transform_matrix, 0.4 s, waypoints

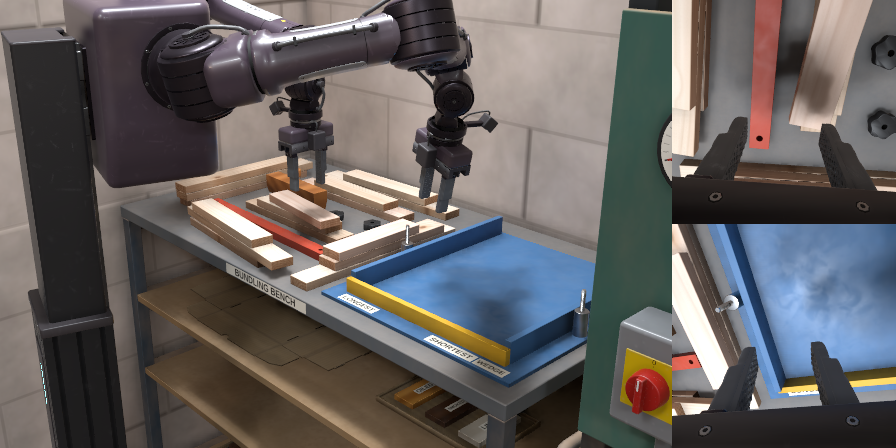R 531 -97 180, -2 22 -98, 8 -97 -22, 43. L 416 212 141, 0 0 -100, 97 26 0, 59. Base. Camera -248 -1330 685, 40 84 -36, 90 -43 -1
right matrix: 0.997 0.078 -0.017 0.531 0.080 -0.972 0.221 -0.097 0.001 -0.222 -0.975 0.180; gripper: 0.043
left matrix: -0.257 0.966 0.003 0.416 0.966 0.257 -0.003 0.212 -0.004 0.002 -1.000 0.141; gripper: 0.059
base: 0.000 0.000 0.000

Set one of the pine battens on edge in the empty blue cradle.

right matrix: 0.997 0.077 -0.015 0.531 0.078 -0.973 0.218 -0.098 0.002 -0.218 -0.976 0.180
left matrix: -0.256 0.967 0.001 0.423 0.967 0.256 -0.005 0.226 -0.005 0.000 -1.000 0.132
base: 0.000 0.000 0.001
